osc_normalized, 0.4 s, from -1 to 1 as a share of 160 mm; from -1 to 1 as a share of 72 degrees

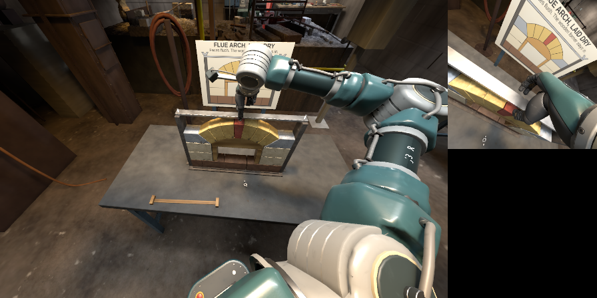R 508 -322 353, -1 0 -100, 84 -53 -1, 44, tips 15 17 125, 23 77 125, 6 76 125, -10 40 61, -20 35 60. Base. Camera 122 -43 682, 58 -32 -75, -48 -88 0

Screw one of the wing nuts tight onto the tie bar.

[0.003, 0.000, 0.173, 0.000, 0.000, 0.000, 0.04, 0.000, 0.000, 0.000, 0.000, -0.010, 0.000, 0.000, 0.000, 0.000, 0.001, 0.000, 0.016, -0.008, 0.020, -0.004, 0.000, 0.000, 0.000]
